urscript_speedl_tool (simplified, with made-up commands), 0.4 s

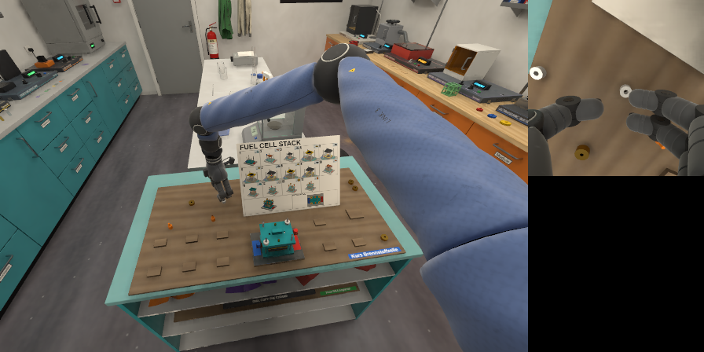R -189 701 662, 0 100 0, 57 0 -82, 26, tips 0 -25 159, 15 23 160, -15 23 160. Base. Head -4 42. Camera 759, 0 67 74, 100 0 0

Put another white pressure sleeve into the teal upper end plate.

speedl(in_tool([0.006, 0.022, 0.039, 0.00, 0.00, 0.00]), a=5)
rq_move(212)
set_thumb([0.000, 0.000, 0.000])
set_index([0.000, 0.000, 0.000])
set_middle([0.000, 0.000, 0.000])
set_base([0.000, 0.000, 0.000])
set_head([0.00, 0.00])
